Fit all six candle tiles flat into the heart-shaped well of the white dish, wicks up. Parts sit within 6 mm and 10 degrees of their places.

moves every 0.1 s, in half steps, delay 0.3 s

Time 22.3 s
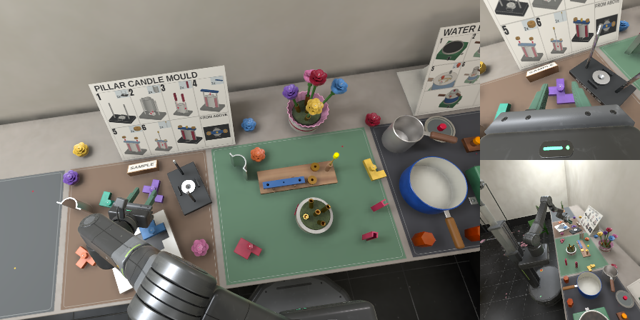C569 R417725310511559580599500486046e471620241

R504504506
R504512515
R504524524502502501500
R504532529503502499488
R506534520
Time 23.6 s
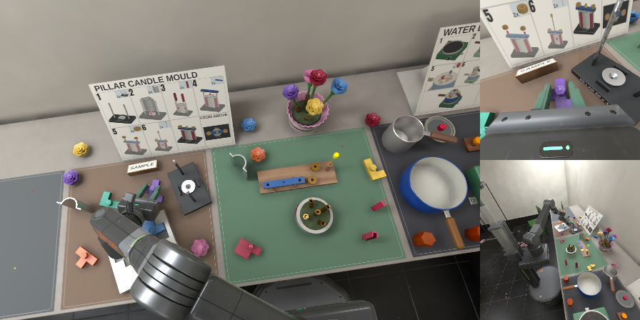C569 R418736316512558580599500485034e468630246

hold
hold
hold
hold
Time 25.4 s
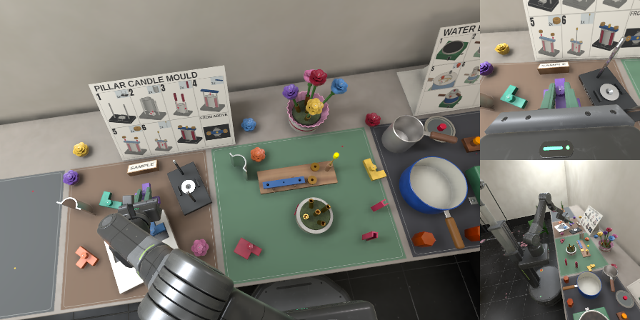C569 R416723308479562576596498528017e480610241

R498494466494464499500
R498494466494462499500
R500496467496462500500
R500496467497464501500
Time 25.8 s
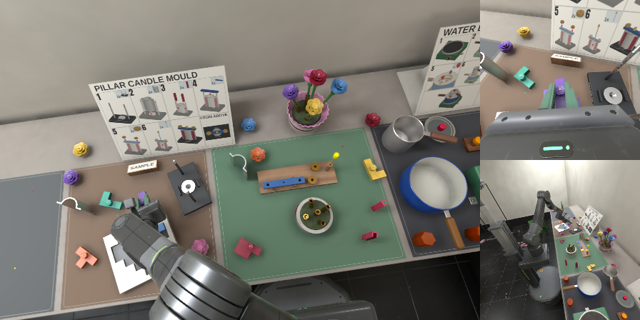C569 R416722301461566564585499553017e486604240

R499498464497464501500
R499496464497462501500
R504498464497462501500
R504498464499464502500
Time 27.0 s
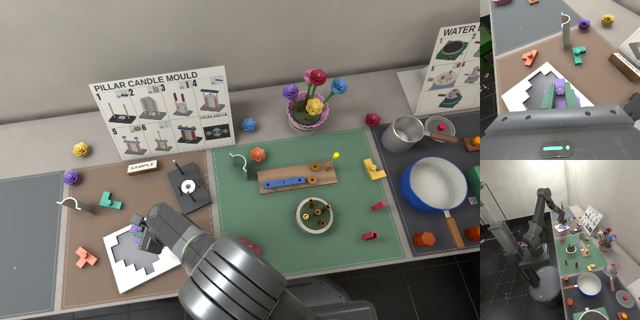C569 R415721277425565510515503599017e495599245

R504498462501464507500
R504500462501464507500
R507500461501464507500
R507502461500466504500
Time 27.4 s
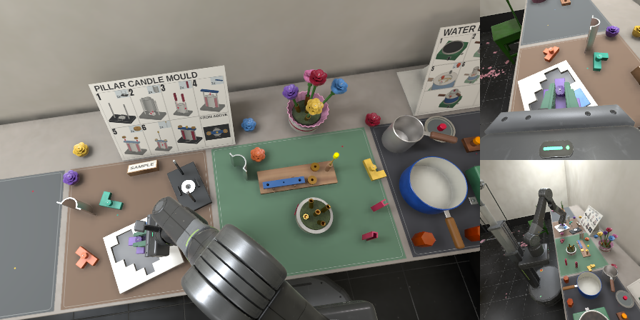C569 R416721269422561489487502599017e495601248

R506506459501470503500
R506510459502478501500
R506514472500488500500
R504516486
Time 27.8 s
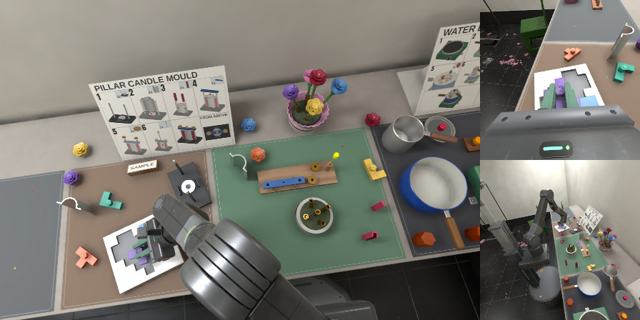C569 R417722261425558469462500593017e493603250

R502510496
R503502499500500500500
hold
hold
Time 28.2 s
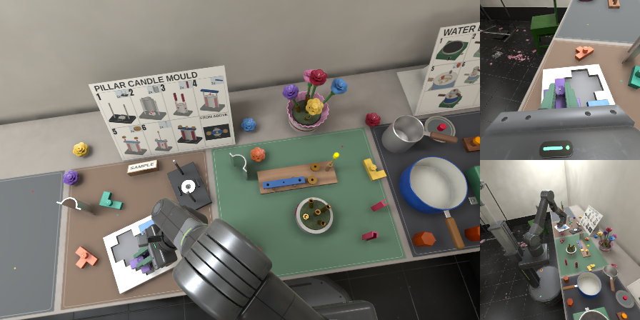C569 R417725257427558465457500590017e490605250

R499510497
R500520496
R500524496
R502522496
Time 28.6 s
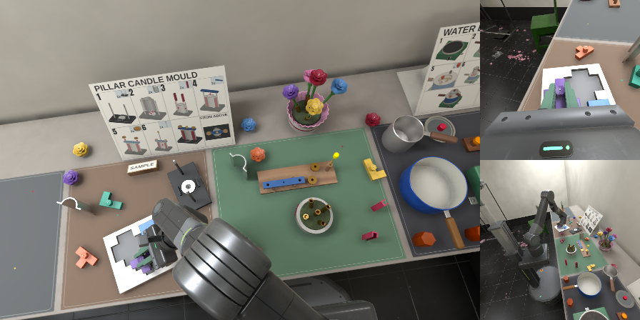C569 R417726257427559465457500590017e490606251

R503518499
R503516499
R503514499
R501512498
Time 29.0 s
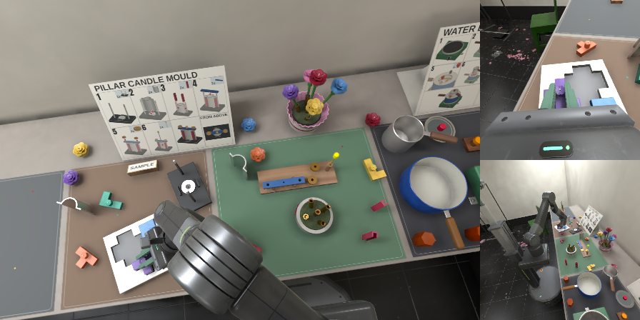C569 R417731257427559465457500590017e487610253

R503506499
hold
hold
hold
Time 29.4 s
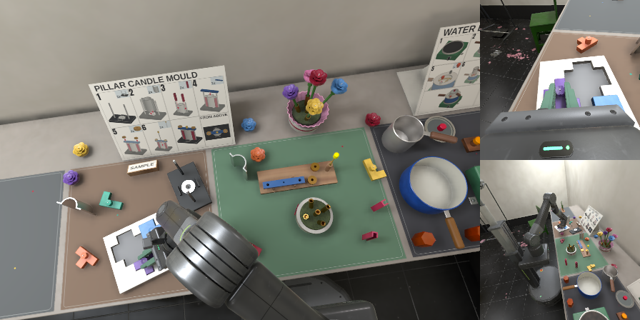C569 R417734257427559465457500590017e486612254

R501500498500500500510
hold
hold
hold
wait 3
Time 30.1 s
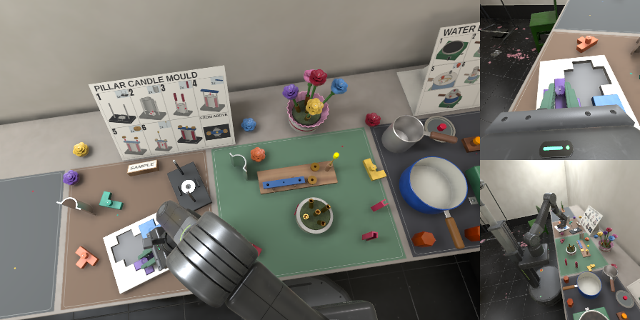C569 R417735257427559465457501590027e486612254

hold
R503488499
R503474499
R512458499500502500500
R524446500502506501509
R554450503502516501500
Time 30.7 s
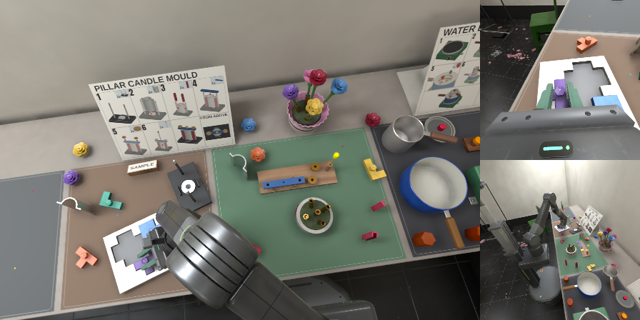C569 R417732257427558465457501590027e487610253

R581460507501526498519
R595472509501532498500
R600482509501532498500
R601490510499532497500
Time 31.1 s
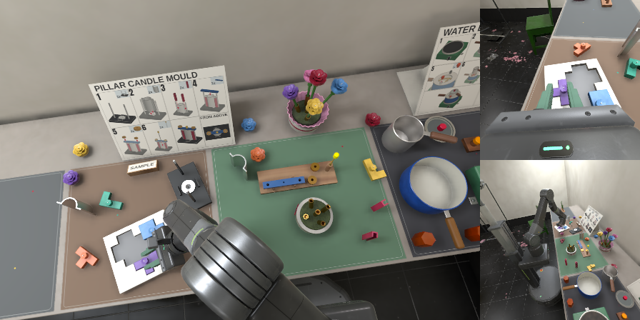C569 R428722258423559475469500595035e498599249

R602494508499532497500
R602496508499532497500
R604498509499530497500
R604500509499530497500
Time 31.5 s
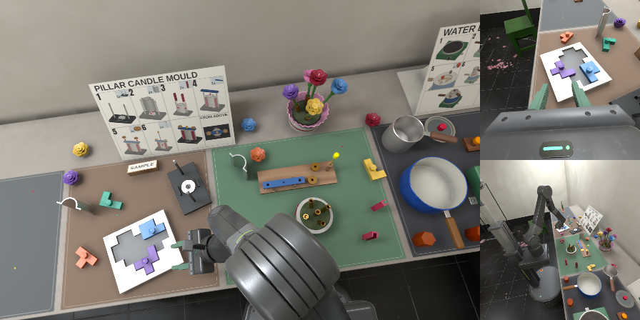C569 R450719260420560495493500600046e512591250

R604500509499532497500
R603502511499534497500
R603504511501534498500
R600506509501532498500
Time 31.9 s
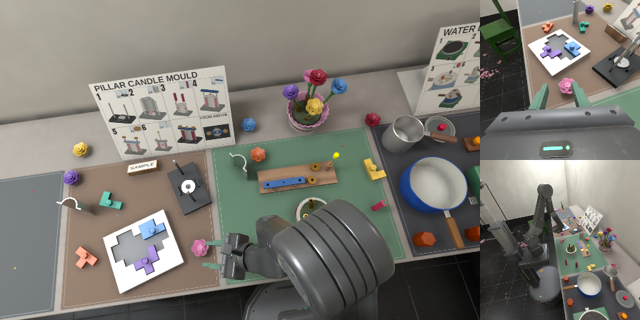C569 R473719262423562513518501598046e525589254

R592508510499530497500
R575514511501522498500
R554520508501514498500
R526520506
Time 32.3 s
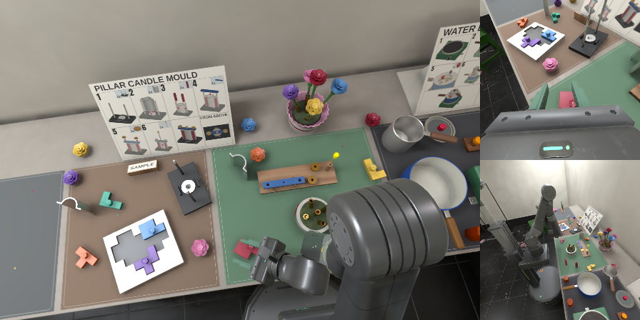C569 R495720265429563532541501591046e542591263

R505516504
R496510503
hold
hold
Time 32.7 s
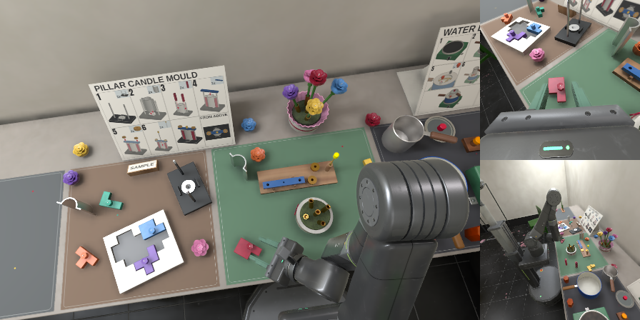C569 R502725267432564536547500588046e549597272

hold
hold
hold
R498500499
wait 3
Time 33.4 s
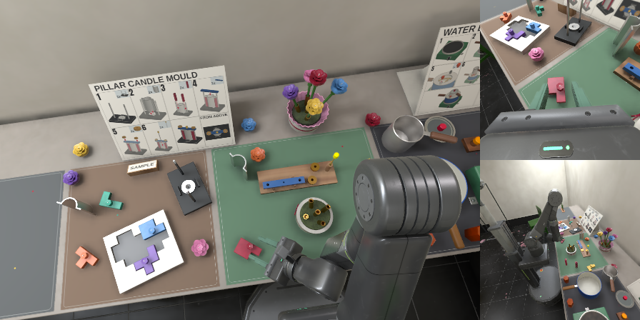C569 R502725267432564536547500588046e549598273

R493506501
R482514505
R475526510500502500500
R473536511502502501488
R479536508
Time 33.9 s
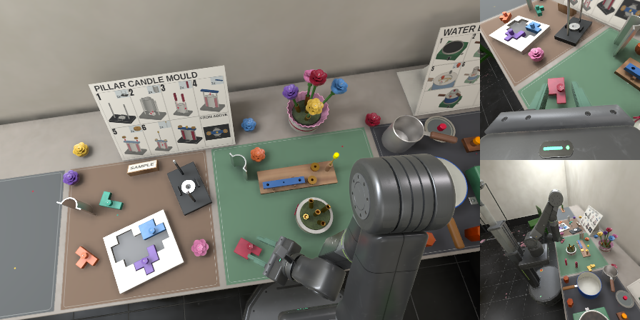C569 R500727268432564536547500588046e546600275

R490532502
R498522499
R501514498
R501506498
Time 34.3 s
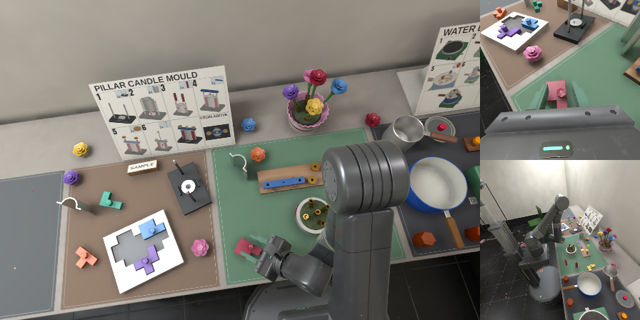C569 R495735269432563537548500588038e541611284

hold
hold
R501500498500500500466
hold
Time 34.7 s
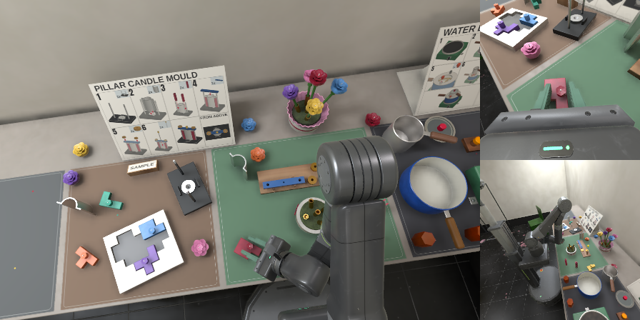C569 R495737269432563537548500588034e541614287

hold
hold
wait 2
R501498498
hold
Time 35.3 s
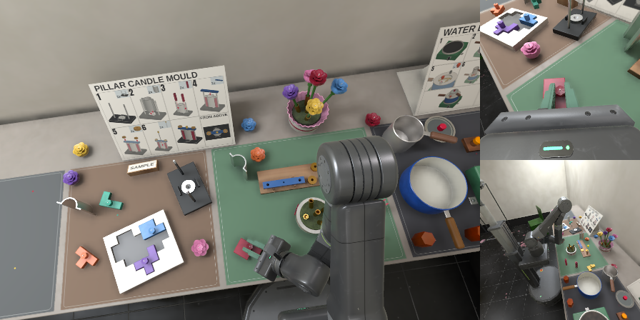C569 R495737269432563537548500588017e541615287

hold
R501486498
R499472497
R492456498497500501500
R483446499494500499500
R471452495488500497500
R457466493486500493500
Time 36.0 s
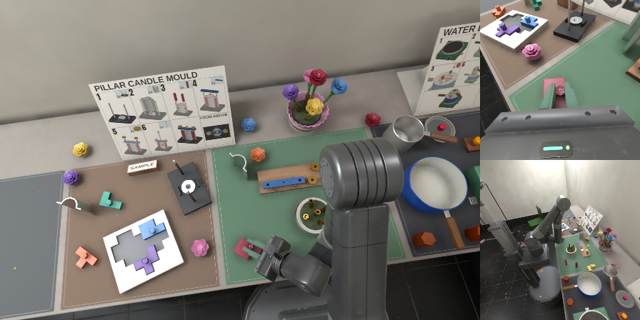C569 R495733269432563537548500588017e540606279

R451478492485500489500
R447482491487502485500
R435484492489506486500
R421484494490512493500
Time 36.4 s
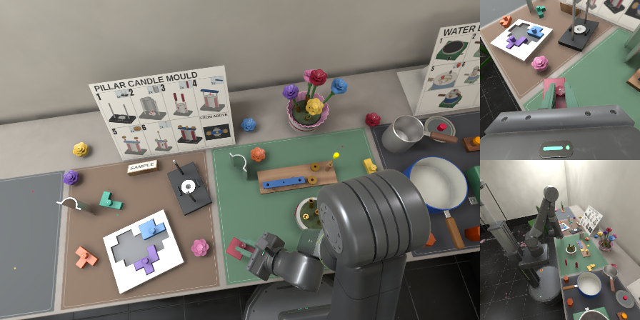C569 R487724269434569531548506588017e531588256

R410486495490516498500
R403490494492516498500
R401494494496516498500
R403496494497516496500
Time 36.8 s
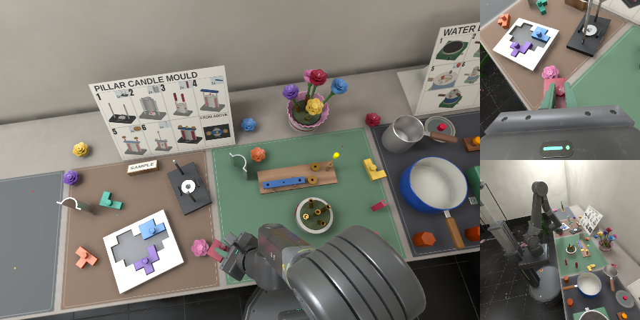C569 R472720267442576529554509584017e521583240

R408496494500516496500
R414498495500516496500
R414500495499516497500
R408500494499518497500
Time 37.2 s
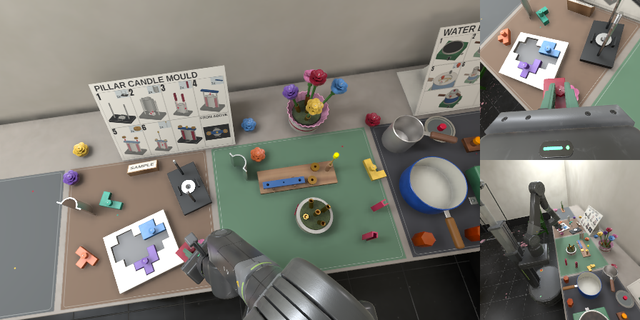C569 R449719266448579533564510576017e509585234

R411502496504520495500
R420502500511524492500
R431498501518526495500
R440498501524524500500
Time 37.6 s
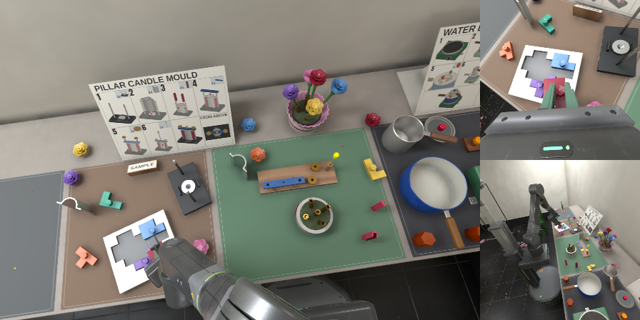C569 R429720265456581540575508566017e497591230

R446498503526520506500
R447498504525518512500
R449504500519512516500
R451516497512506512500
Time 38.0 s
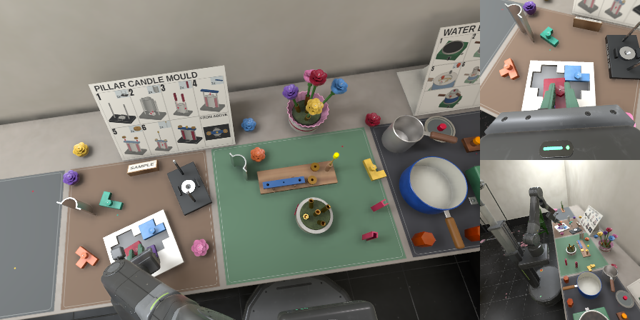C569 R414721265467574558586497552017e483599222

R466520497506504507500
R485520499
R497512501
hold
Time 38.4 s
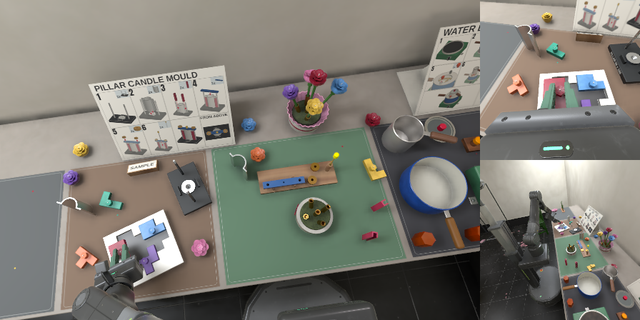C569 R402723265466564569590499544017e473607218

hold
hold
hold
hold
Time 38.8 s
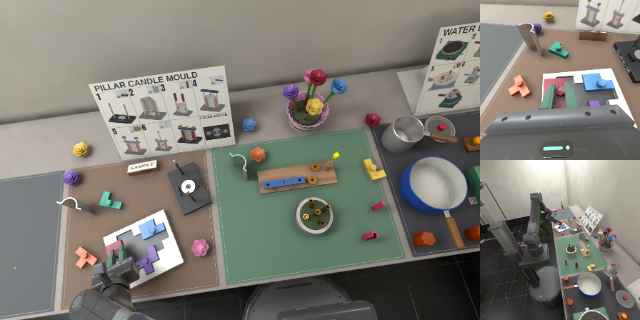C569 R401725265466563570590500544017e472609218

R504498500
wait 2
R502500501
R500512500
R499522502
R499526502
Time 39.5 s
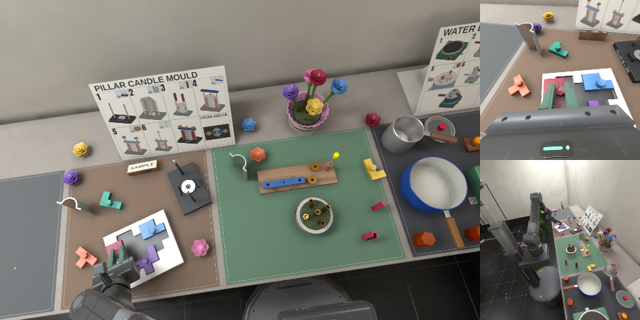C569 R401725265466563570590500544017e472608218

R502522501
R503518499
R503518499
R500516500
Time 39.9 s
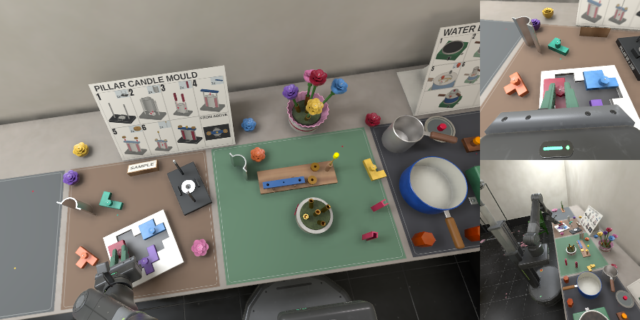C569 R401731266466563570590500544017e469612219

R500512500
R503506499
hold
hold
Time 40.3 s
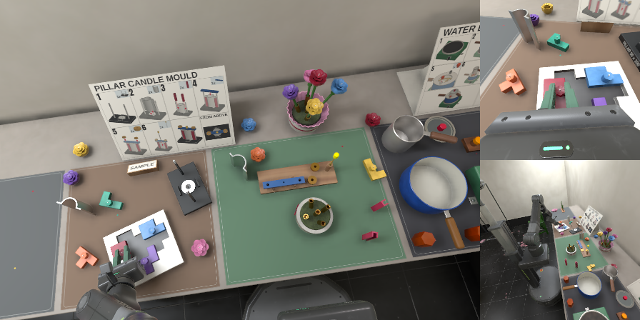C569 R401735266466563570590500544017e467615219

R503500499500500500510
hold
hold
hold
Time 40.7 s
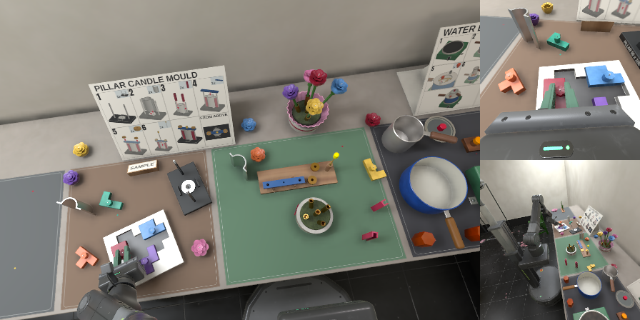C569 R401735266466563570590500544017e467615219

hold
hold
hold
hold
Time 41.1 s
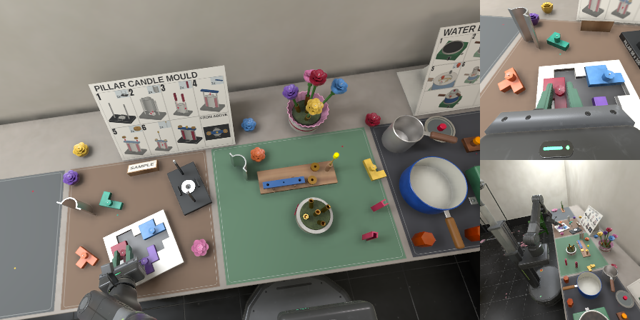C569 R401735266466563570590500544027e467615219

R502488501
R500474500
R493456497500506500500
R481444493502512501509
R466452488502522501500
R451470486502532501519
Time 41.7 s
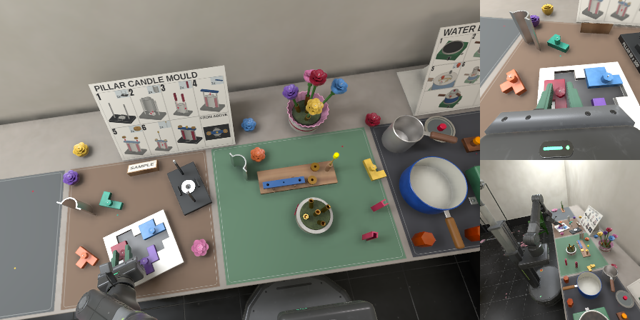C569 R401731266467563570590500543027e469612218

R444484483504536500500
R443492480504536500500
R445496481504536502500
R447498482504536502500
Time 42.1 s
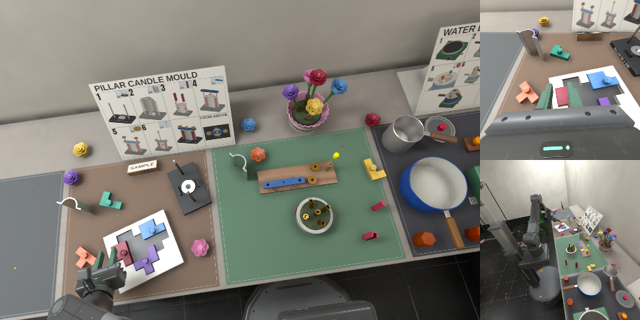C569 R391722263481562576597500525046e465617215

R449500483504534502500
R452500484502530501500
R459502488502520501500
R466506493502512501500
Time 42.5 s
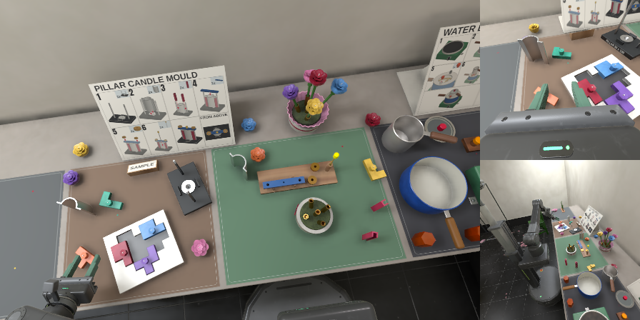C569 R379722259503560580600499497046e454636212

R480510500
R495512506
R501506507
hold
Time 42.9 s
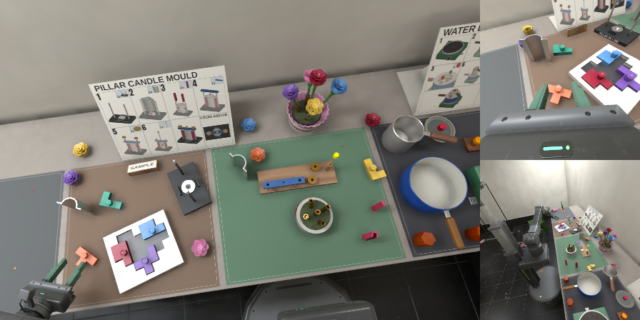C569 R370724256514559579598500483046e449651211

hold
R503504508
R505512518
R507526528500498500500
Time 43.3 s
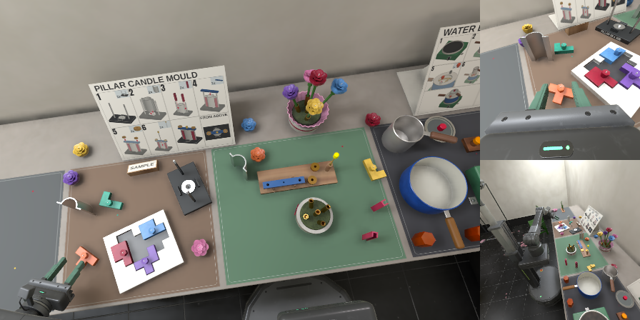C569 R370725257514559580599500483046e448652212

R506534529502498501488
R505536522
R504532511
R503522504
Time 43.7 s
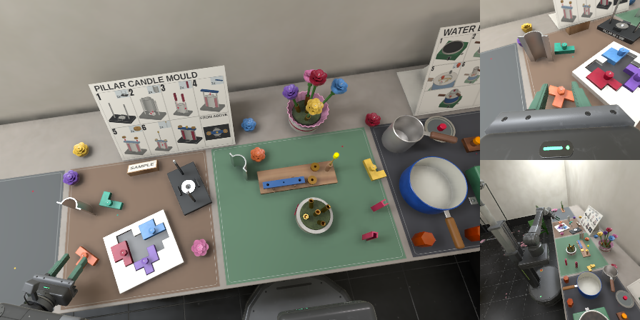C569 R370729262513559580599500484046e448655214

R503514499
R503506499
hold
R502498501500500500466
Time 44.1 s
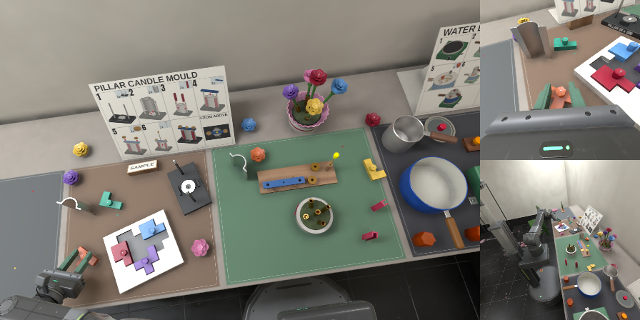C569 R371736264513558580599500484034e447659215

hold
R503498499
hold
hold
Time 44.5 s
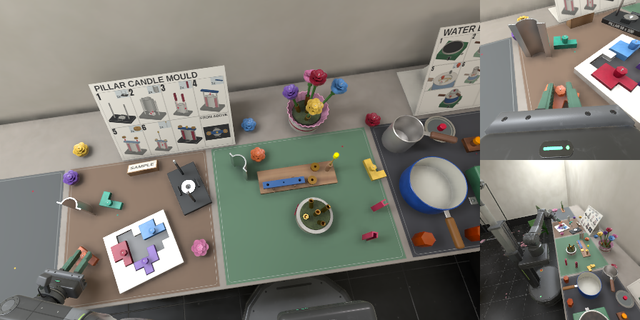C569 R371737264513558580599500484017e447659215

hold
R502484501
R504468500500498500500
R513452501500492500500
R522442506500486500500
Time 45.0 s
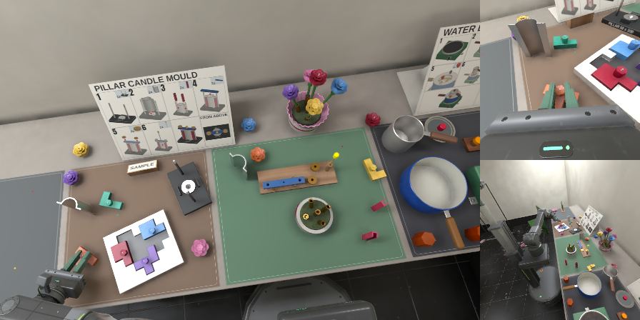C569 R371736264513558580599500484017e448658215

R535446510500478500500
R549462514502470501500
R557474516502466501500
R561480515503464504500
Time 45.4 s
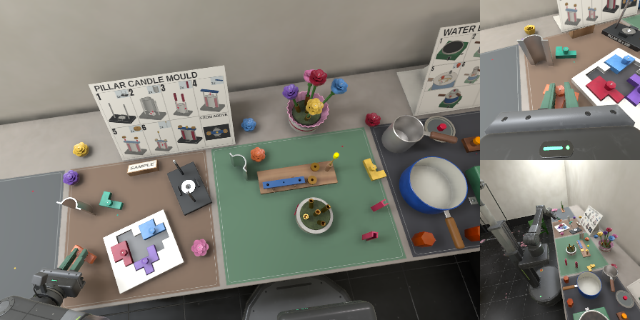C569 R375725265504558581600500495017e453640215

R564488514503464504500
R564492514504464502500
R562496514504464502500
R562498514502464501500
